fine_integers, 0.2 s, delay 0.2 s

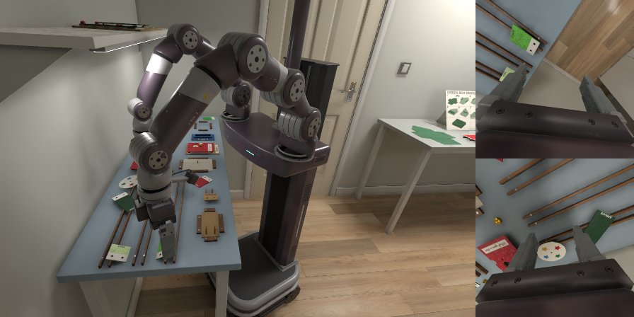R 462 -137 110, -2 0 -100, 62 78 -1, 62. L 527 252 145, 0 0 -100, 0 100 0, 94. Base. Camera 612 678 586, -49 -73 -48, -85 53 6
46170,-13694,11036,-10336,-29520,124,6200,52669,25245,14515,-2,-31412,5,9400,0,0,0

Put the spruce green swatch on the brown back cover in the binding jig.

54846,-15094,7376,-16526,-26580,69,6200,52653,25241,14501,-1,-31409,7,9400,-18,-10,0
